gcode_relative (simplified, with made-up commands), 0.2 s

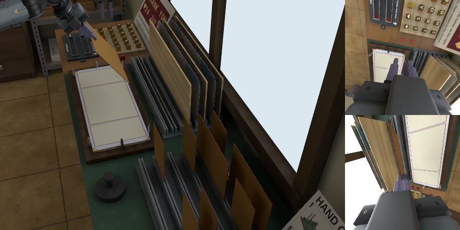R 444 -188 321, 57 0 -82, -82 0 -57, 1. L 546 125 247, 0 0 -100, 100 0 0, 24. Base. Camera 322 -1492 1021, 24 73 -64, 95 -30 0

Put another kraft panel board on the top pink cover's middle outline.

T1 G91 G1 X-5.5 Y-1.9 Z-43.4 A0.1 B-5.3 C0.0 S0.0
